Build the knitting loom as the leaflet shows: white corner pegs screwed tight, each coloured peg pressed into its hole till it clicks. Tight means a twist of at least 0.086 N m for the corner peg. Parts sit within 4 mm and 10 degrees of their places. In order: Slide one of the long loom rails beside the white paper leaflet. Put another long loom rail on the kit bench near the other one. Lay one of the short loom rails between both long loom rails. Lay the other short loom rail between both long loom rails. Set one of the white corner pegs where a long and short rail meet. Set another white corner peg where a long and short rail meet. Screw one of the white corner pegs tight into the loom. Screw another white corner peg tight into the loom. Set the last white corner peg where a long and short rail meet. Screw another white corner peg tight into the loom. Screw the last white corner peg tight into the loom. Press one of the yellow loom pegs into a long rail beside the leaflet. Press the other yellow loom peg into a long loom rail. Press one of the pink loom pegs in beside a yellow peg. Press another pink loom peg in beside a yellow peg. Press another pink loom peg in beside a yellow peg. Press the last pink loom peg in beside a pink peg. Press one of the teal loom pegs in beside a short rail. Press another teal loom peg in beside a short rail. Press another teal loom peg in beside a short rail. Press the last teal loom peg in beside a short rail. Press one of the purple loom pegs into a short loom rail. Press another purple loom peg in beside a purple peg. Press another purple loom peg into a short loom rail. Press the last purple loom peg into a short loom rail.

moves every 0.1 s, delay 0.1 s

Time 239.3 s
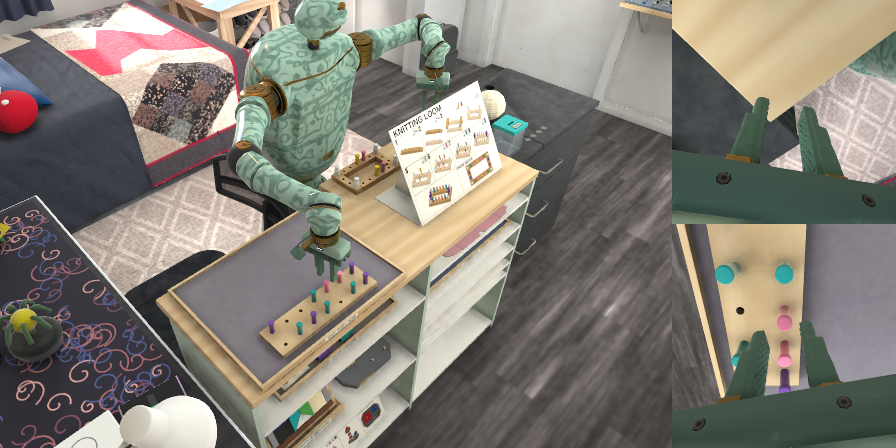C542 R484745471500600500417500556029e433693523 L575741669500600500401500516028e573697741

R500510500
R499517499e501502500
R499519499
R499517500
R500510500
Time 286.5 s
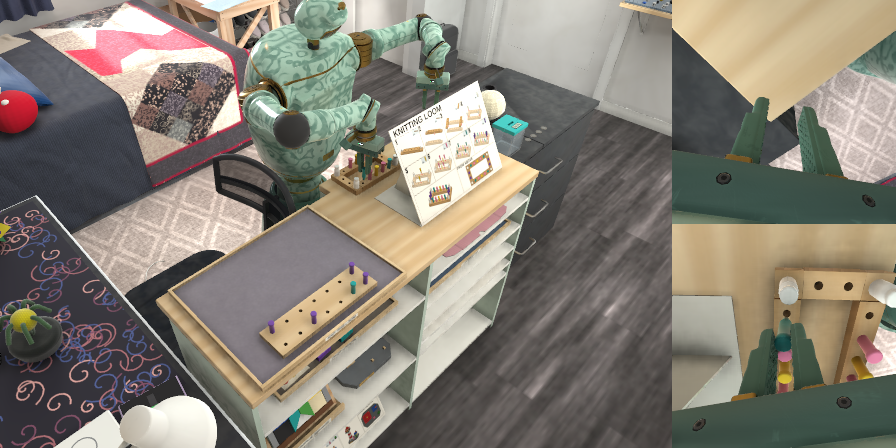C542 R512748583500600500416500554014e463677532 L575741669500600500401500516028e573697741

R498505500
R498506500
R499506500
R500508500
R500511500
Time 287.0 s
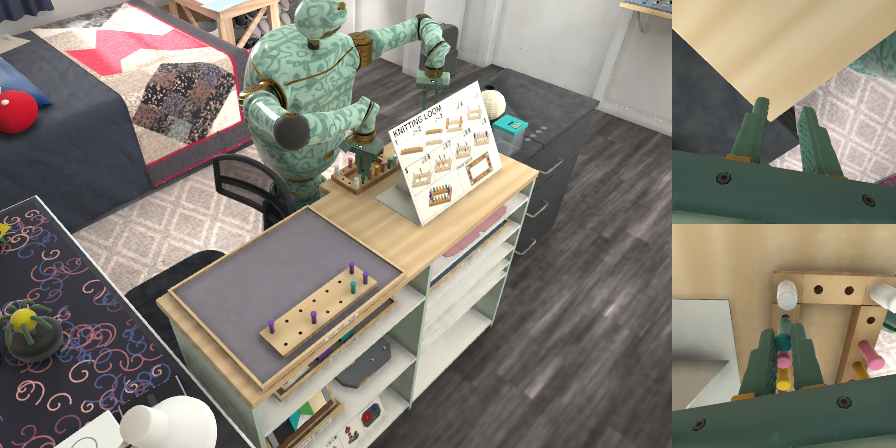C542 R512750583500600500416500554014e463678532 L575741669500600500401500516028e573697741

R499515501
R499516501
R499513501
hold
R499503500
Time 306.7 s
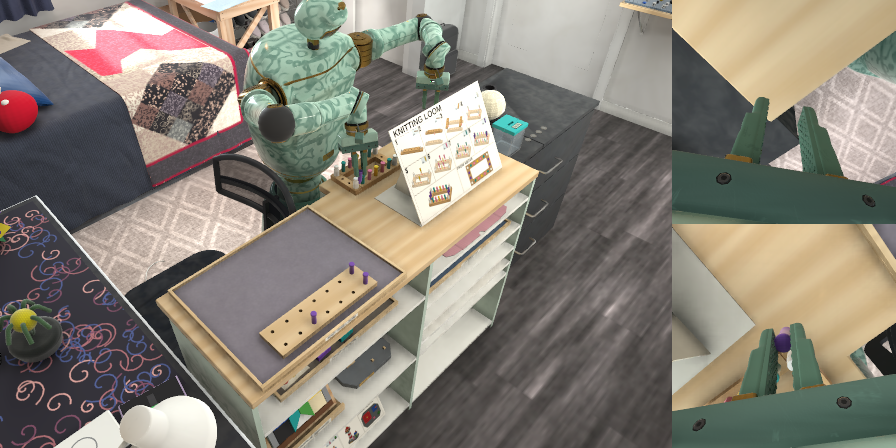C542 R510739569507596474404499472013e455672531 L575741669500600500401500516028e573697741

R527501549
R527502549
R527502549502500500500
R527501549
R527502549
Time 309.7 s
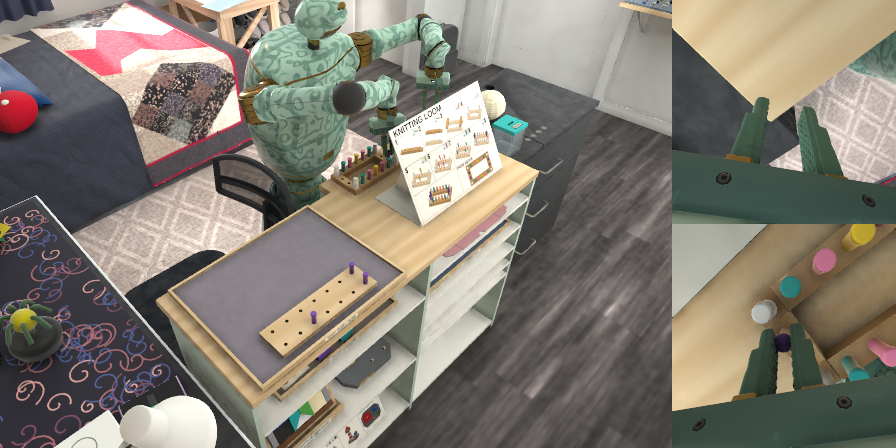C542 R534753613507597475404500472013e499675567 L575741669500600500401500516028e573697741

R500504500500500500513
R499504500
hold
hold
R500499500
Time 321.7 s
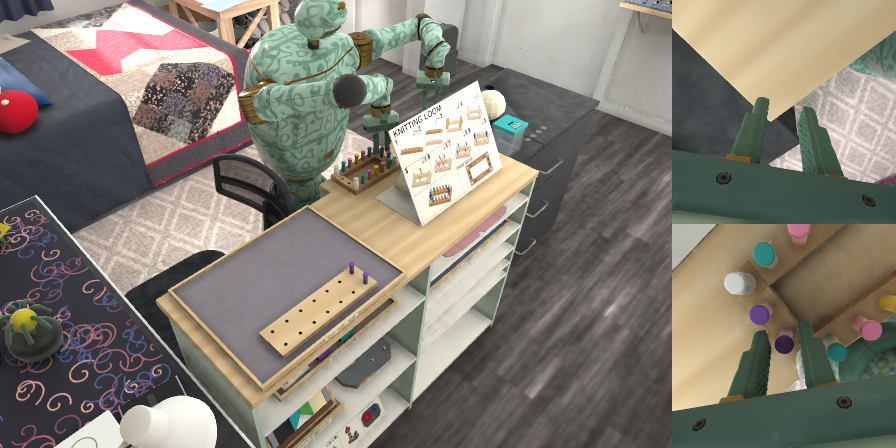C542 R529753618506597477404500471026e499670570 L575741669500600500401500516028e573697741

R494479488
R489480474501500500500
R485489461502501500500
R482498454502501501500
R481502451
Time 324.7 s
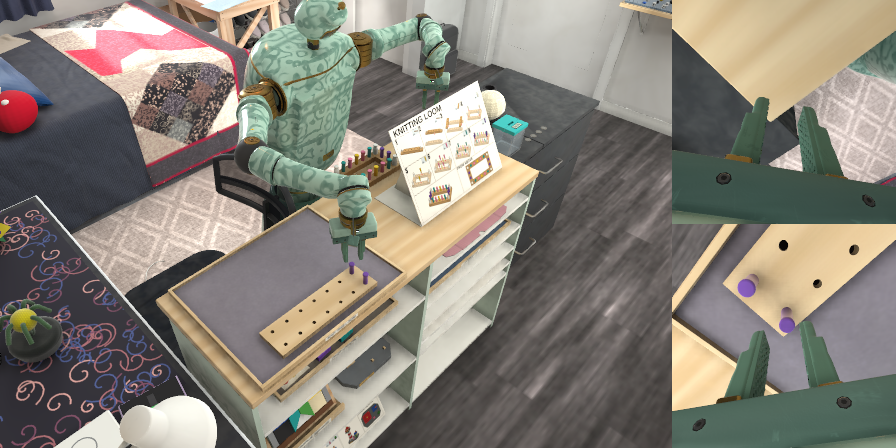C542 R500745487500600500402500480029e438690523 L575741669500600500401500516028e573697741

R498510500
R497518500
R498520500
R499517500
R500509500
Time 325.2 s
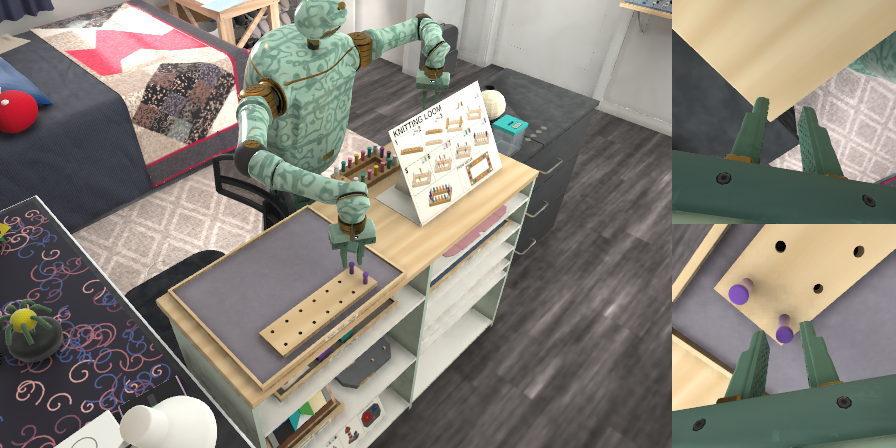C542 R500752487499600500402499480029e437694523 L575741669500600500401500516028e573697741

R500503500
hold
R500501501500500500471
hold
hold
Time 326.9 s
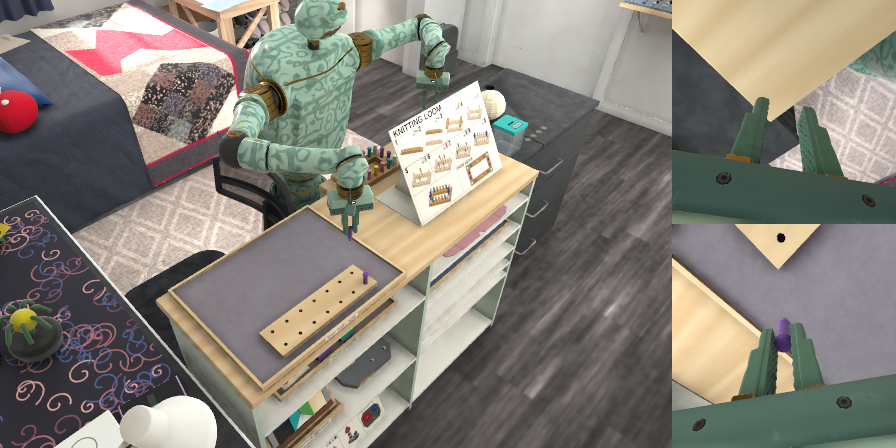C542 R499739508500600499402500480014e429686524 L575741669500600500401500516028e573697741

R497501554e494490502
R497502554
R497501554
R497501553
R497502554
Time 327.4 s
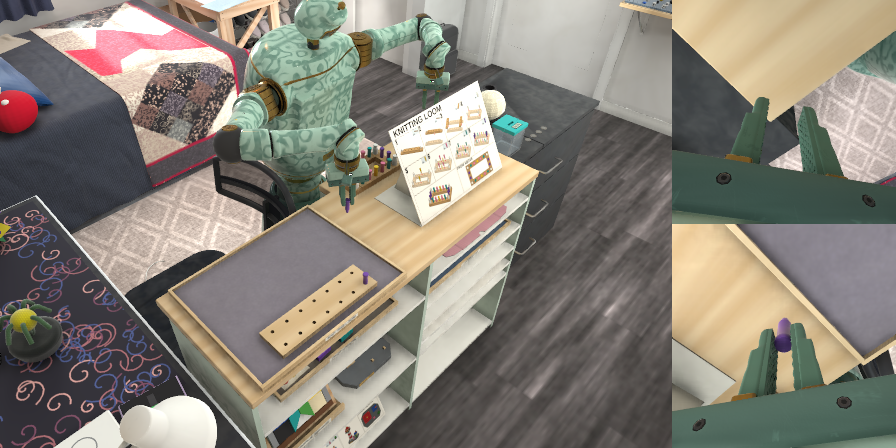C542 R498739537500600499402500480014e426682525 L575741669500600500401500516028e573697741

R497502554
R497501554
R497501554
R497501554
R497501554e533479510
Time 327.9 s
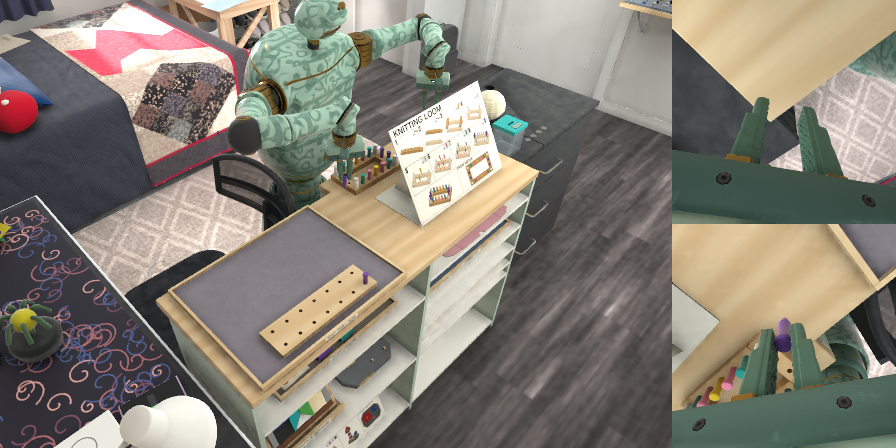C542 R496739569500600499402499480014e439675527 L575741669500600500401500516028e573697741

R497503553
R497511544
R498519533
R498521519502500500500
R499518508
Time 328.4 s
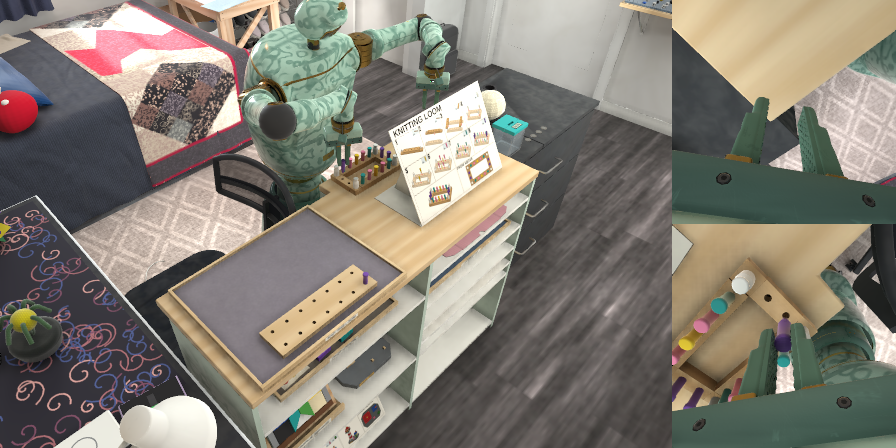C542 R495745589499600499402499480014e457672531 L575741669500600500401500516028e573697741

R500511502
hold
hold
hold
R499504499
R498506497
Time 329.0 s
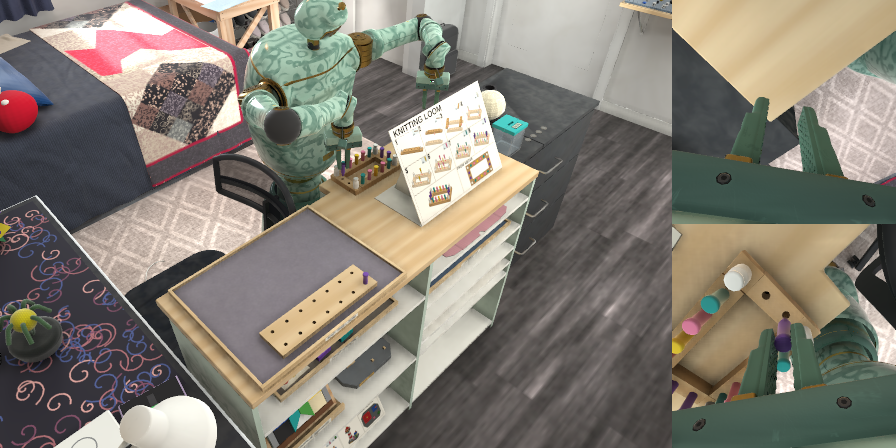C542 R496748589500600500402500480014e458674531 L575741669500600500401500516028e573697741

R498506499
R499507502
R500507503
R500508503
R499513501
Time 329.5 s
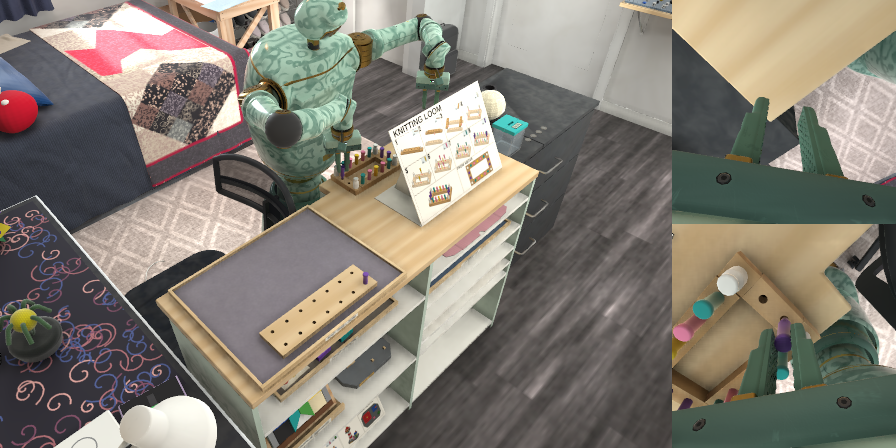C542 R495751589499600500402499480014e459676531 L575741669500600500401500516028e573697741

R499517499
R499514499
R499508499500500500500
R499503500
R499498500
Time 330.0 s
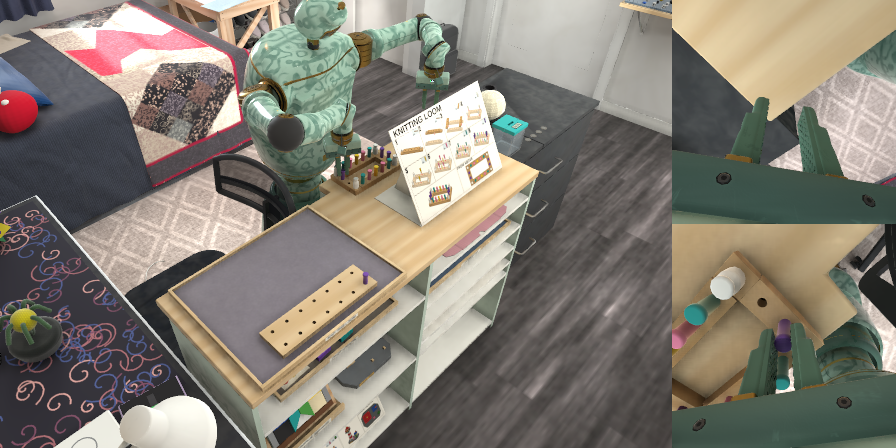C542 R495754590500600500402500480014e460678530 L575741669500600500401500516028e573697741

R499497500
hold
R500499500
hold
hold
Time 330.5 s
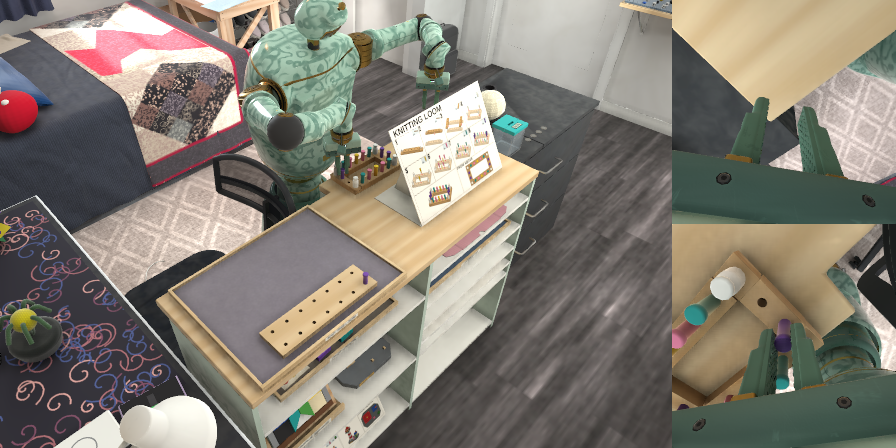C542 R495753590500600500402500480014e459677530 L575741669500600500401500516028e573697741

R500501500
R500503500
R500505500500500500512
hold
hold
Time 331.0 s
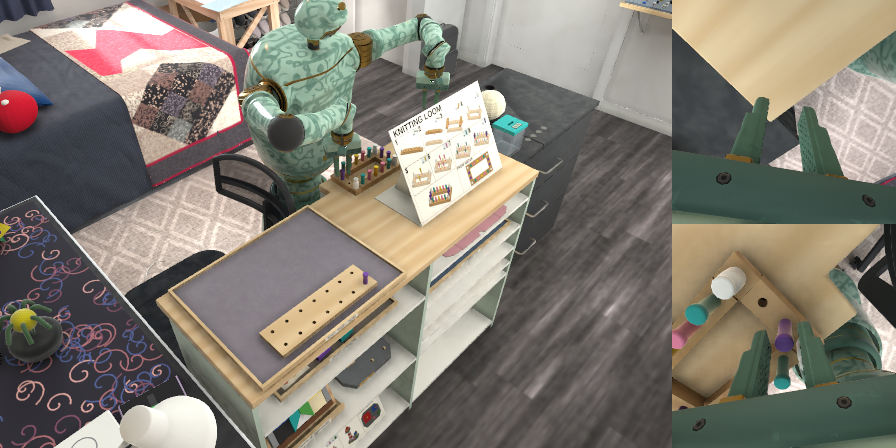C542 R495754589500600500402500480026e460678530 L575741669500600500401500516028e573697741

hold
R499500500
R499492500
R500483498
R501479487
R503481474
R505490460
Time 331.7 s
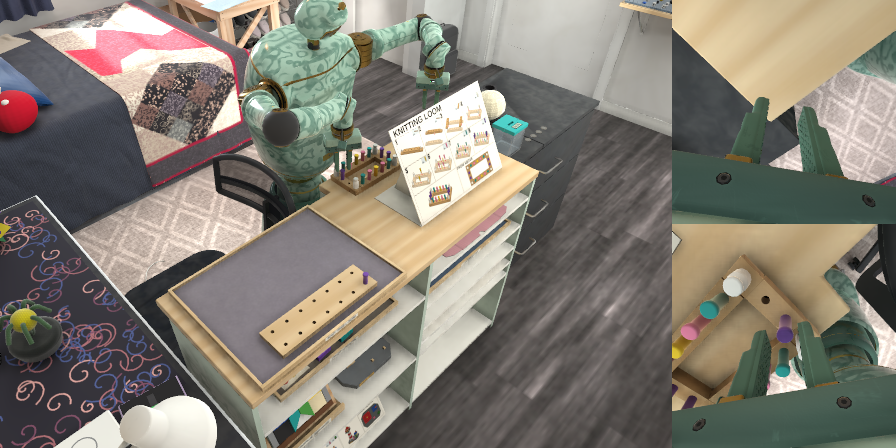C542 R496746585500600500402500480026e451674529 L575741669500600500401500516028e573697741

R506498452
R506502449
R506502448
R506502447
R507502447
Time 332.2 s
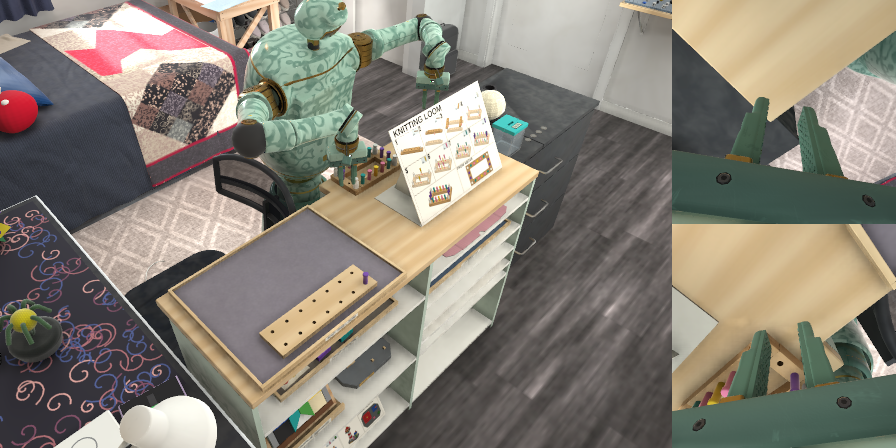C542 R498744561500600501402500480026e436680525 L575741669500600500401500516028e573697741

R507502448
R507502448
R506502447
R506502447
R507503448
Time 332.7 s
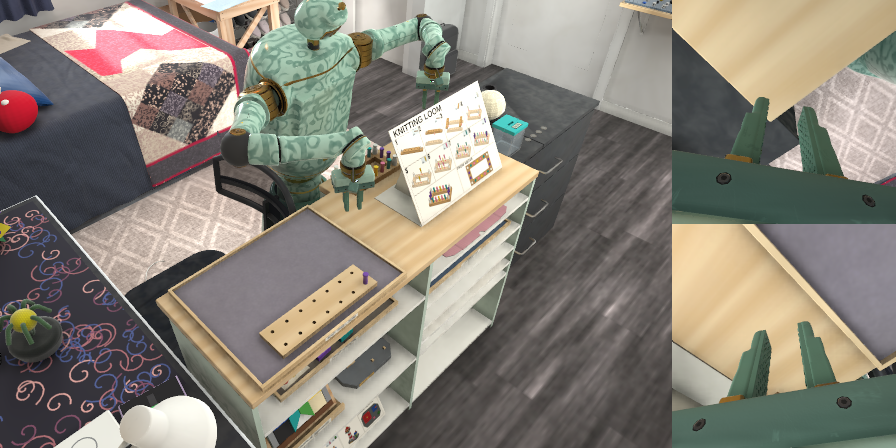C542 R502744532500600501402500480026e430685524 L575741669500600500401500516028e573697741

R507502448e509500500
R507502448
R507502448498500500503
R507503448
R508502449
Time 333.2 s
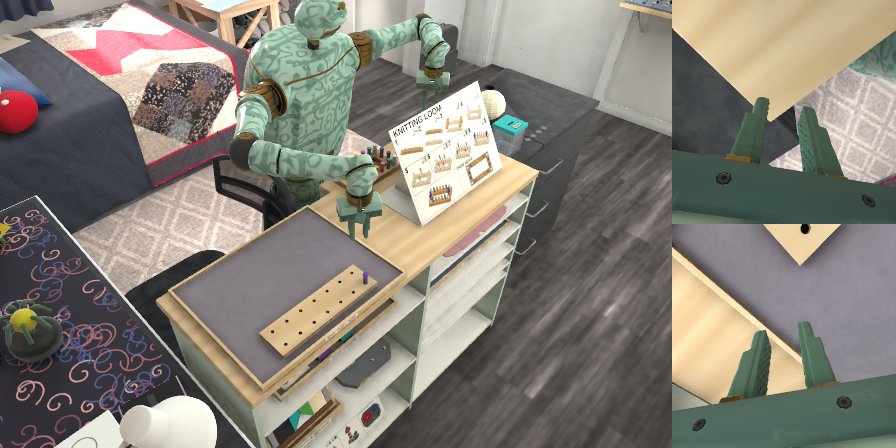C542 R505745504499600501402500480029e436687524 L575741669500600500401500516028e573697741

R507502453
R506502460
R504502470
R503501480
R502501490
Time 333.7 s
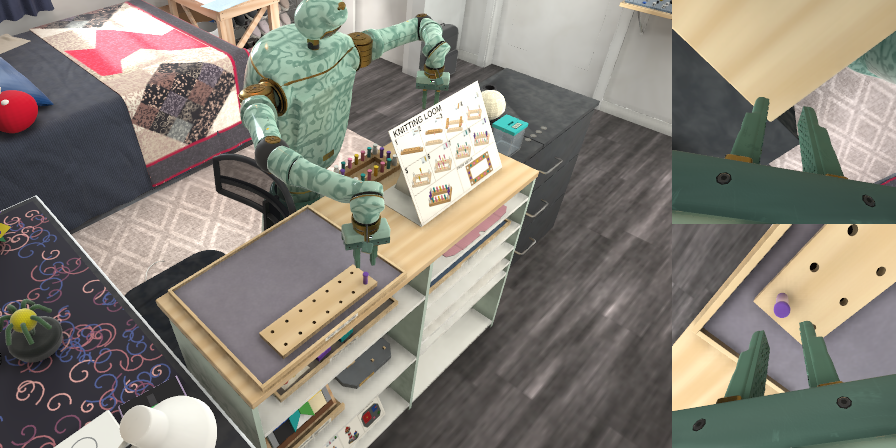C542 R508745479500600501402500480029e454692526 L575741669500600500401500516028e573697741

hold
hold
hold
R500510500
R501518500
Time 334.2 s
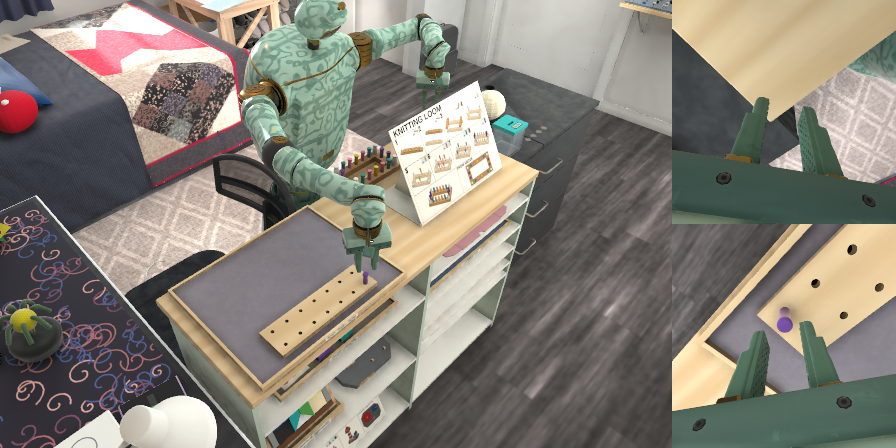C542 R508745478500600500402500479029e455692526 L575741669500600500401500516028e573697741

R500520500
R500516500
R500510500
hold
hold
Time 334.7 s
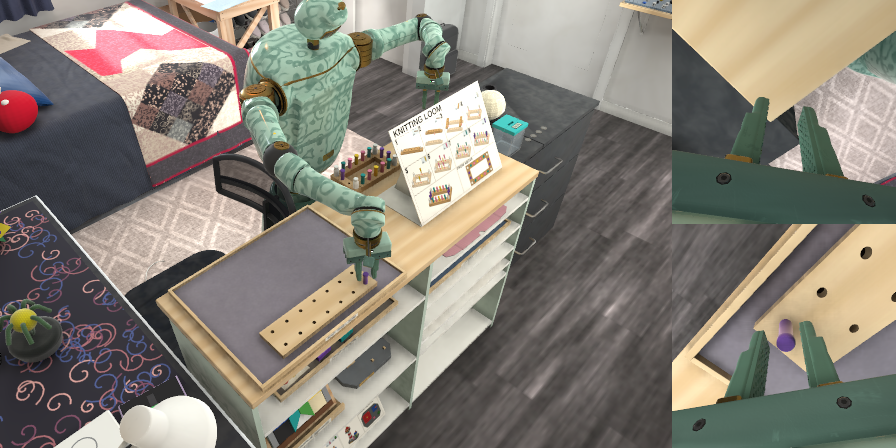C542 R509753477500600500402500480029e455696526 L575741669500600500401500516028e573697741

R499500501500500500471
hold
hold
R500501500
hold
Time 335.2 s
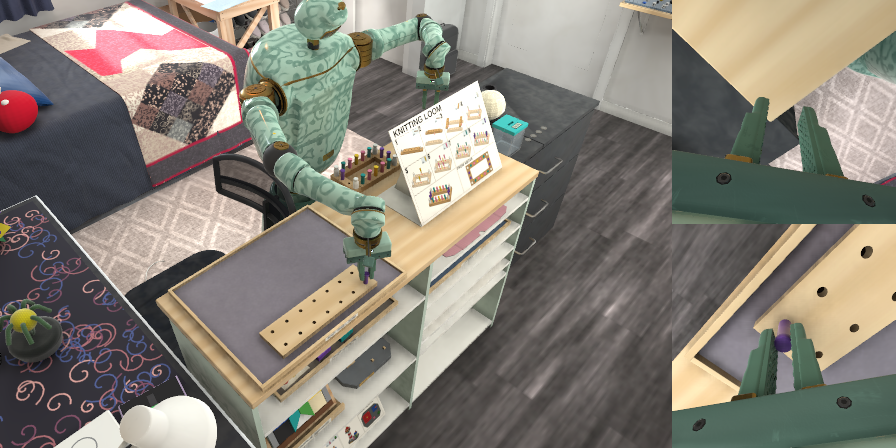C542 R509753478500600500402500480014e455696526 L575741669500600500401500516028e573697741

hold
R500491500
R499480502
R499471509e490479499
R498468518
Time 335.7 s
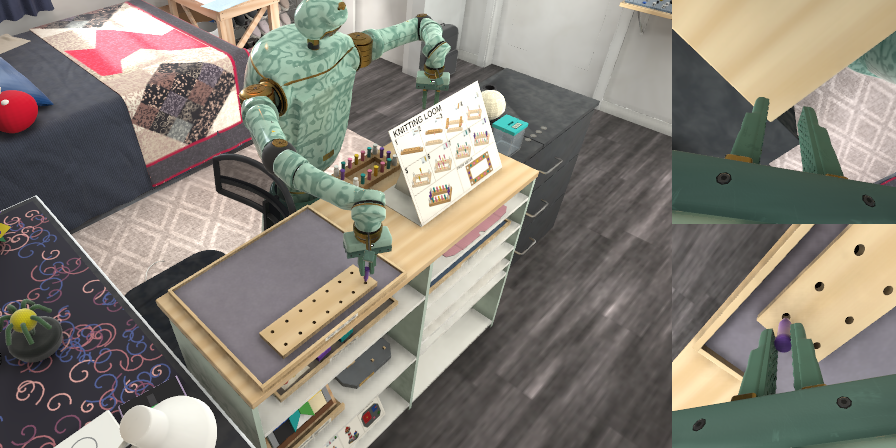C542 R509747478500600500402500480014e455694526 L575741669500600500401500516028e573697741

R497477533
R495490547
R494498554501500500500
R494500555
R495501555
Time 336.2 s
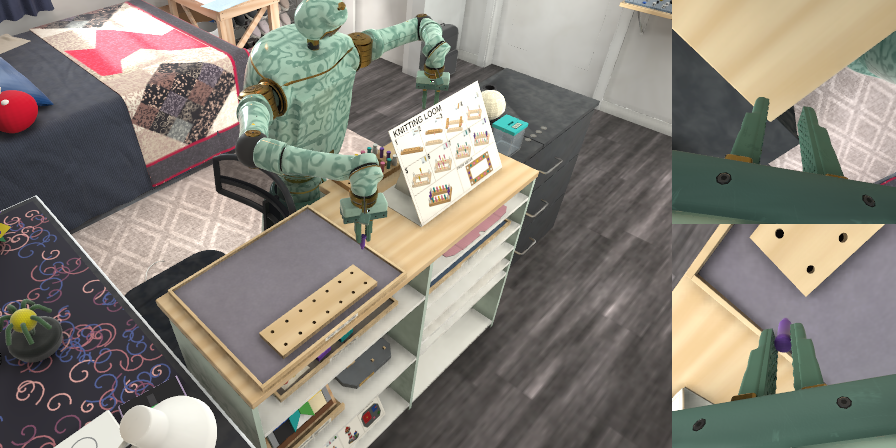C542 R507739503500600499402500480014e437685524 L575741669500600500401500516028e573697741

R495502555e487491501
R495501555e491488502
R495501555
R495501555
R495501555
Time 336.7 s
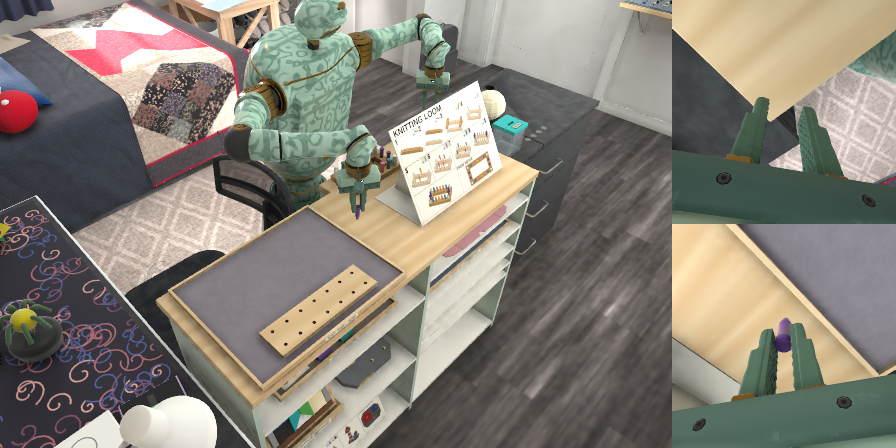C542 R505739530500600499402500480014e432682525 L575741669500600500401500516028e573697741

R495501555
R495502555
R495501555
R495501555
R495501556
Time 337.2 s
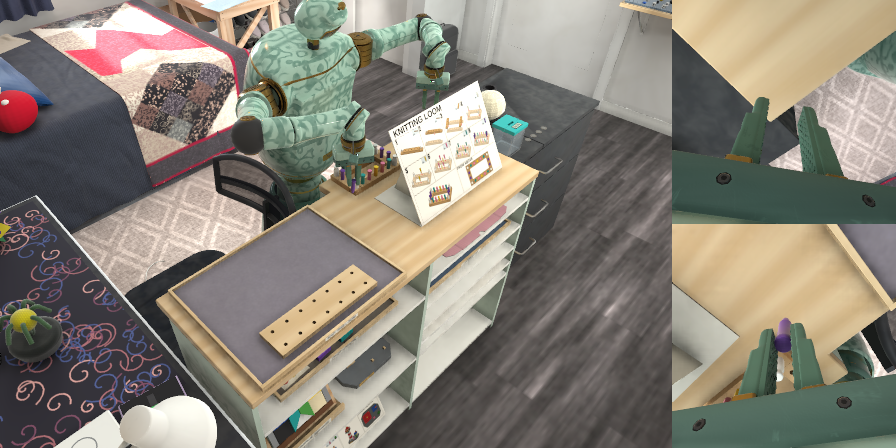C542 R502739559500600499402500480014e438677526 L575741669500600500401500516028e573697741

R495503554
R496511546
R496518535502500500500
R497521521e517503504
R499519508
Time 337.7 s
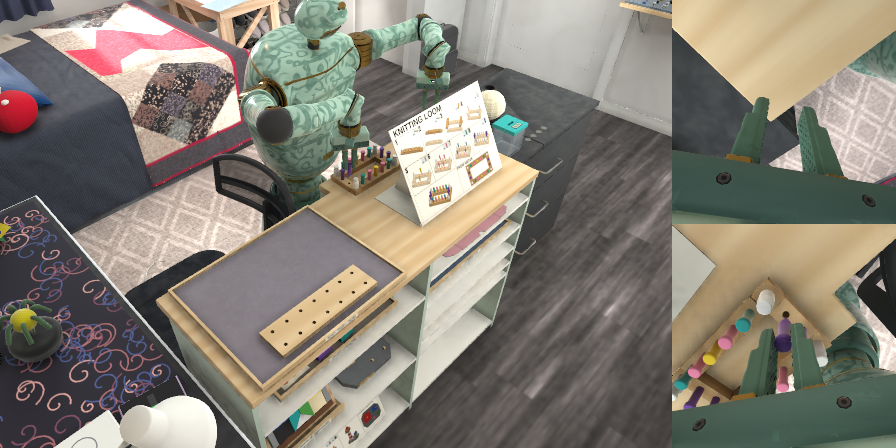C542 R500745583500600500402500480014e455673530 L575741669500600500401500516028e573697741

R500511502
R500504501
hold
hold
R500504497
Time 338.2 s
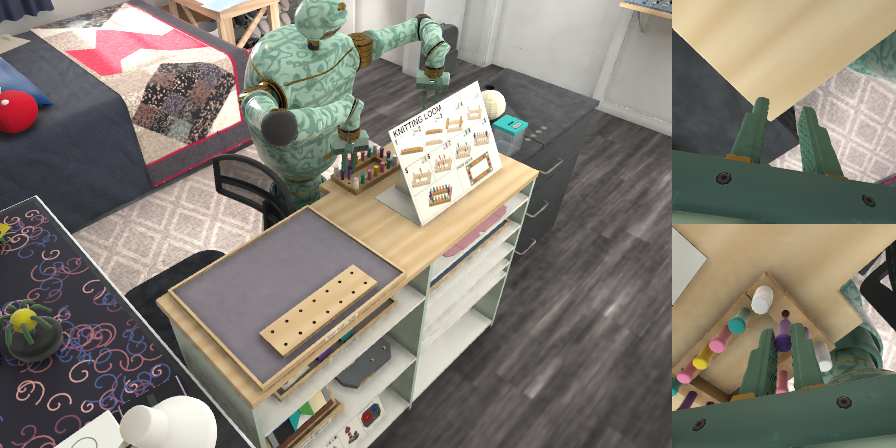C542 R500748584500600500402500480014e456674530 L575741669500600500401500516028e573697741

R499506495
R499507498
R500507501
R500507503
R500508503
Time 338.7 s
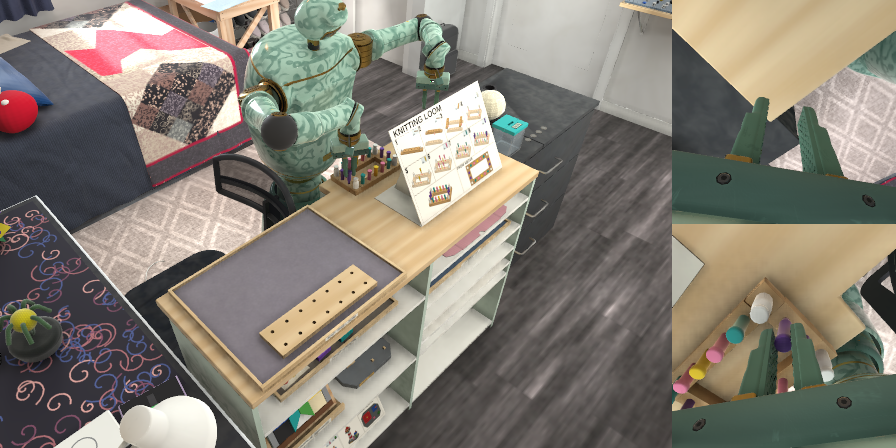C542 R500751583500600500402500480014e456677529 L575741669500600500401500516028e573697741

R499513501
R498517500
R498514499
hold
R499503499
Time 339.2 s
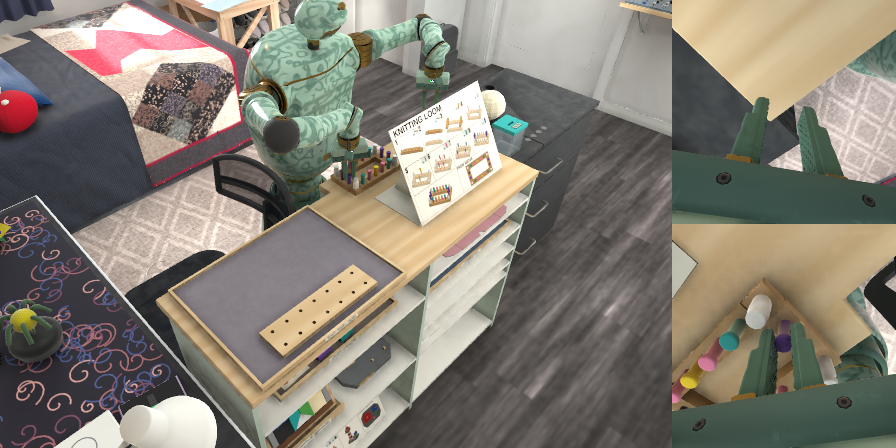C542 R500754584501600500402501480014e457679529 L575741670500600500401500516028e573697741

R499498499
R499497499
hold
hold
hold
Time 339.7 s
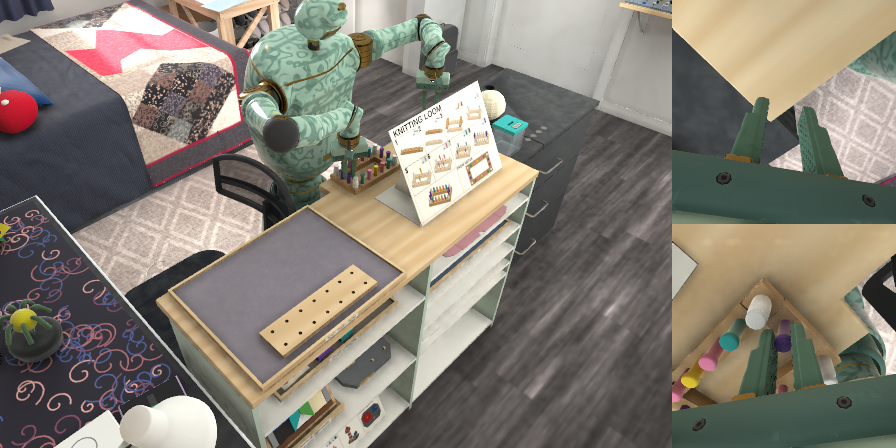C542 R500753583500600500402500480014e457678529 L575741669500600500401500516028e573697741

R499503500
R499504501500500500512
R499503501
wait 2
R500500500
R500493500
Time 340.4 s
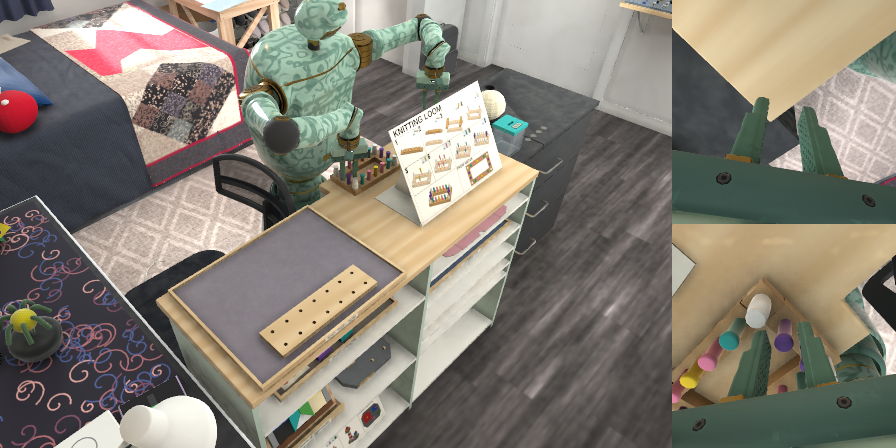C542 R500754583500600500402500480026e457679529 L575741669500600500401500516028e573697741

R500484500
R500473500
R499465500
R498459497500502500500
R497459493500504500506
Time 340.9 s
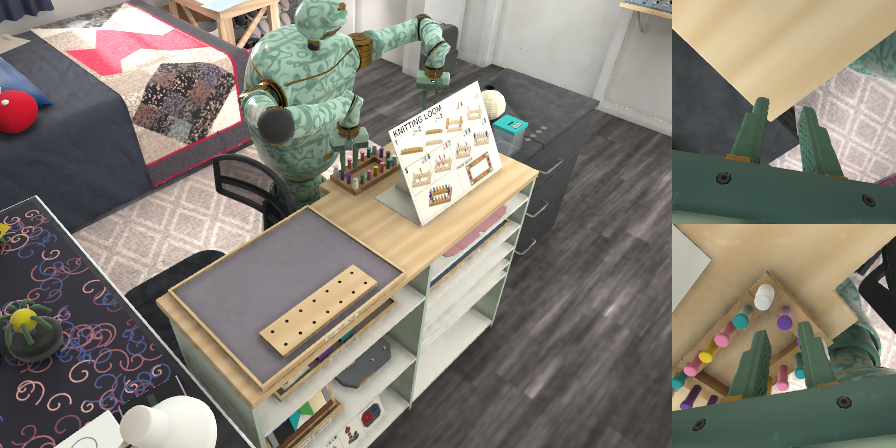C542 R500740583500600500402500480026e451668531 L575741669500600500401500516028e573697741

R494474482500509501500
R490491472500514501504
R489499467500516500500
R489501467499516500503
R490501471499515501500
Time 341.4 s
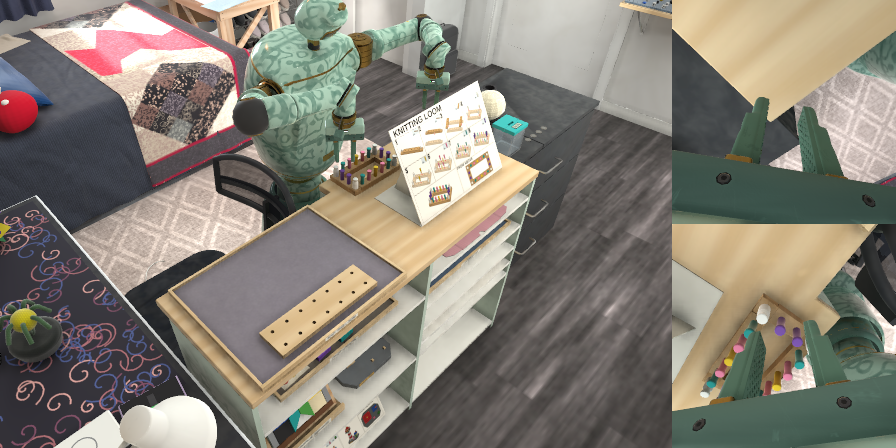C542 R496730572500600501400500499036e438667530 L575741669500600500401500516028e573697741

R491501476500513501500
R493502482500509500500
R495502487499506500500
R498501494
hold
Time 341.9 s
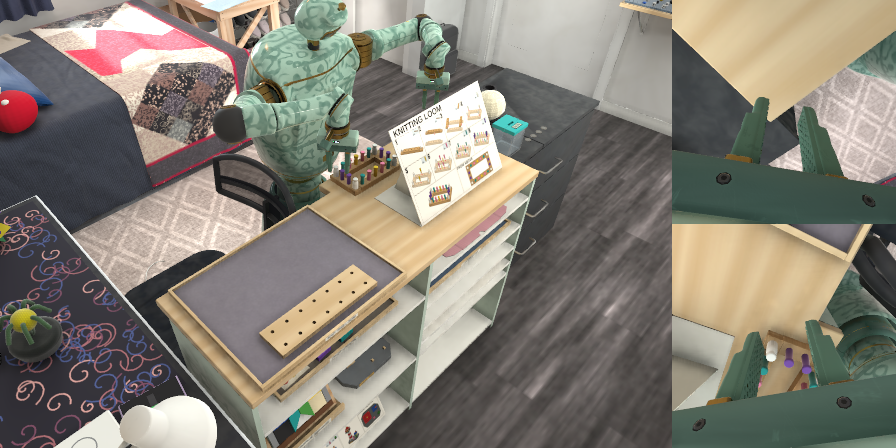C542 R492730560500600500402500521039e427670528 L575741669500600500401500516028e573697741

R500501500
hold
hold
hold
hold
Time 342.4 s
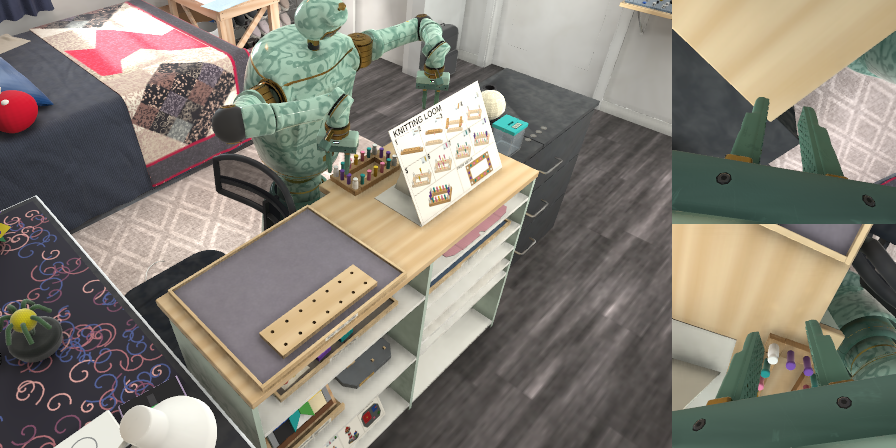C542 R492730560500600500402500521039e427670528 L575741669500600500401500516028e573697741

hold
hold
hold
hold
hold
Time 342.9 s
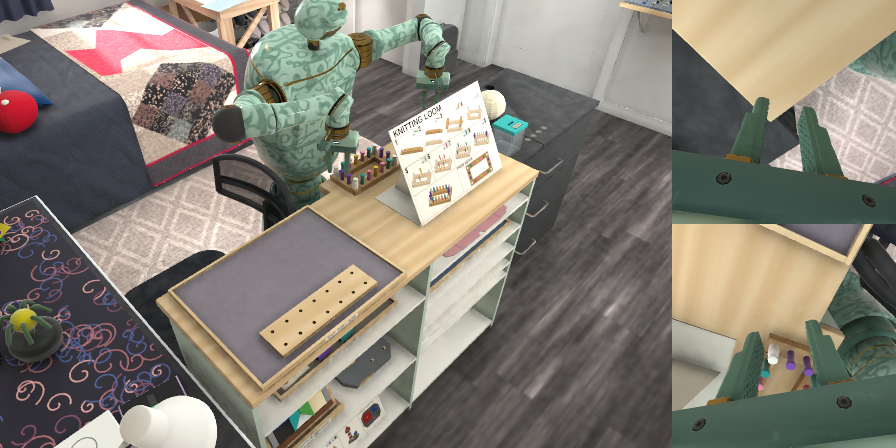C542 R492730560500600500402500521039e427670528 L575741669500600500401500516028e573697741

done
